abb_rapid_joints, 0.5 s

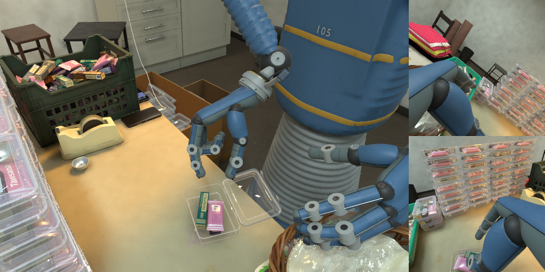R joints 109 -6 51 104 49 69 -1, 668 148 157, 35 45 -82, 79 -62 0, 28, tips 27 38 198, 27 112 200, 11 71 113, -18 65 105. L joints 143 46 -18 131 -53 55 60, 603 377 262, 50 -77 -40, -83 -56 4, 154, tips 26 17 196, 37 -167 199, 7 -168 200, -22 -169 194. Torso joints 252. Camera 1022 617 703, -45 -66 -60, -82 57 0
T_ROB_R: MoveAbsJ [109.1,-5.7,50.6,104.2,49.0,68.6,-0.9], vmax, fine, tool0;
T_ROB_R: g_MoveTo 27.7;
T_ROB_R: Set_thumb [26.9,37.7,198.3];
T_ROB_R: Set_index [27.4,111.9,200.0];
T_ROB_R: Set_middle [11.0,70.7,113.2];
T_ROB_R: Set_ring [-18.3,64.5,105.4];
T_ROB_L: MoveAbsJ [142.7,45.5,-18.3,131.2,-53.2,55.2,60.2], vmax, fine, tool0;
T_ROB_L: g_MoveTo 153.6;
T_ROB_L: Set_thumb [26.4,17.3,196.4];
T_ROB_L: Set_index [37.1,-167.0,198.5];
T_ROB_L: Set_middle [7.0,-167.6,199.6];
T_ROB_L: Set_ring [-22.1,-168.6,193.7];
Set_torso [252.4];

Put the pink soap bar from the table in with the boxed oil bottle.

T_ROB_R: MoveAbsJ [113.7,-0.1,51.7,114.1,49.4,70.8,0.3], vmax, fine, tool0;
T_ROB_R: g_MoveTo 27.6;
T_ROB_R: Set_thumb [27.2,37.9,198.3];
T_ROB_R: Set_index [27.1,111.2,199.9];
T_ROB_R: Set_middle [11.0,70.6,118.4];
T_ROB_R: Set_ring [-18.3,64.6,106.4];
T_ROB_L: MoveAbsJ [142.5,45.5,-18.3,131.1,-53.1,55.2,60.1], vmax, fine, tool0;
Set_torso [253.3];
